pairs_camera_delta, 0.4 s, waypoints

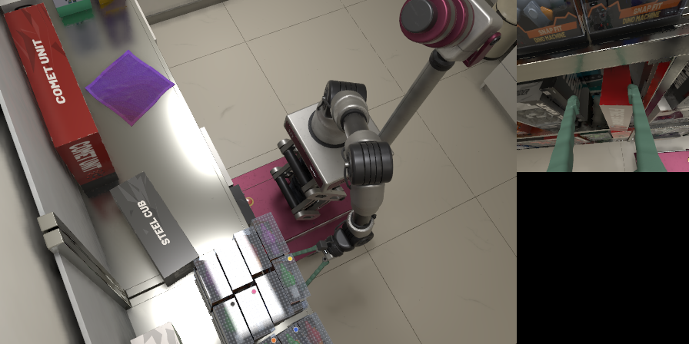R 102 328 1546, -77 57 29, -50 -82 29, 96. Camera 1837, 10 -39 -91

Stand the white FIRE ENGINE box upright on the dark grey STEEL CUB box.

position x=-71 y=+6 z=+19 rotation rx=-1.7 ry=+3.4 rz=+11.9
